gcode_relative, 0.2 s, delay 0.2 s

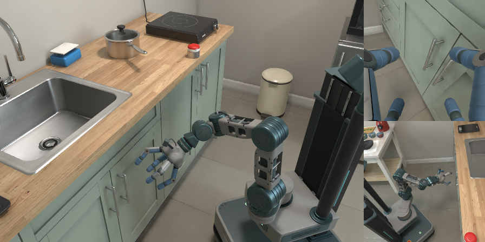R 596 -83 712, 83 10 -54, -18 -87 -45, 110, tips 0 -64 157, 65 0 157, 0 65 157, -64 0 157. Camera 752 794 1600, -25 -77 -58, -95 31 0

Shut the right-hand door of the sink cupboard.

M2
